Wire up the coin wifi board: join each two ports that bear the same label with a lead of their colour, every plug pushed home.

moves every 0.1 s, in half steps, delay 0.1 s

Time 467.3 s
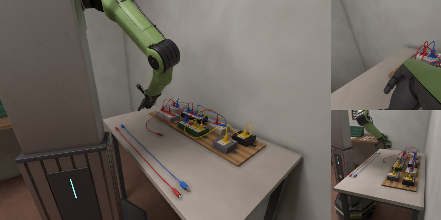C521 R461583482437574526540502592020t515522625i515571625m506544574r490540566e499504391

hold
hold
hold
R497474503497484477500t500505500i500496500
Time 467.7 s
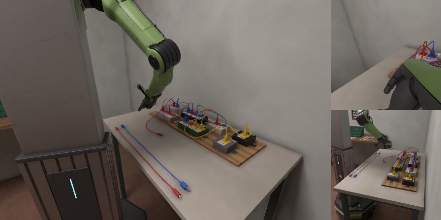C521 R461584481437574526540502592020t515522625i515571625m506544574r490540566e499504391

R496446505496468452500
R491438500494458440500
R489444491495458438500
R491452481495458438500t500506498i500495499m500500499r500500499
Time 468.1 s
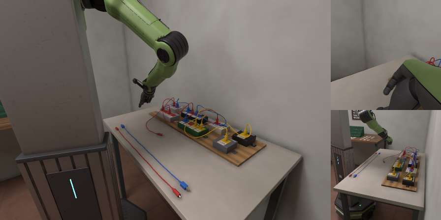C521 R461574481461591512517495598014t515527625i516568625m506544574r490540566e509496396

R498460475495456438500t500502500i500499500m500500501r500500501
R507472470494456440500t500505499i500496499m500500499r500500499
R516484470492456441500t500497501i500501501m500500501r500500501
R522496471488456440500
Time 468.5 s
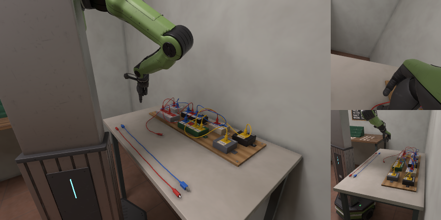C521 R462568476497600503487497599010t515530624i516566625m506544574r490540566e511494397

R527506470483456440500i499501501
R529516469479454444500
R532524468474452446500
R533530471468452450500
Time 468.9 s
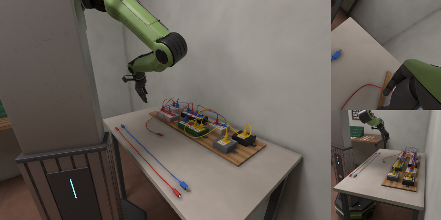C521 R471569469543590498456523587013t515528625i515566626m506544574r490540566e502502392

R530536472463452455500
R526538472458450461500
R523540473454450466500
R520542476451450471500
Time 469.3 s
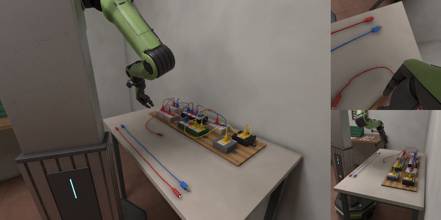C521 R477575464568573496444556562013t515528625i515566626m506544574r490540566e493510391

R517542477447450476500
R514540480445452481500
R512540483442452487500
R511538485442452493500
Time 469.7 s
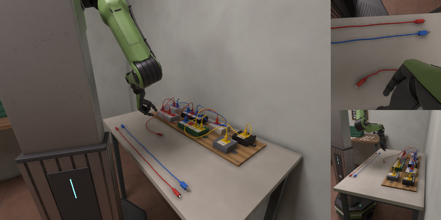C521 R482584458582557499443582508013t515528625i515566626m506544574r490540566e480520397

R509536489440454497500
R508536493437456502500
R506534496438460507500
R504532500438462511500
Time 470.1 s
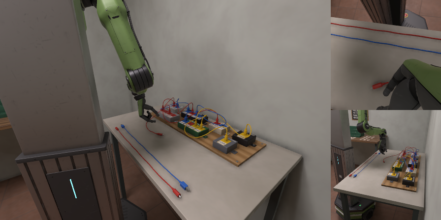C521 R484591456583556501449576460013t515528625i515566626m506544574r490540566e475525404

R504532502437464518500
R505532504435466521500
R504532506437468527500
R502532505439472532500
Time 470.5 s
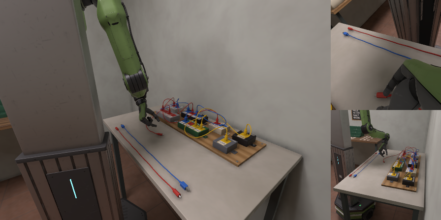C521 R485598456577564495459542419013t515528625i515566626m506544574r490540566e468529418

R501530503444476532500
R499518502466486522500
hold
R499502497497500501500
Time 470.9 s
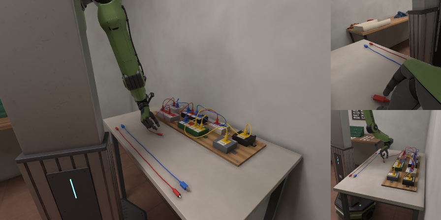C521 R485604457564574480470500405013t515528625i515566626m506544574r490540566e463530433

hold
hold
hold
hold
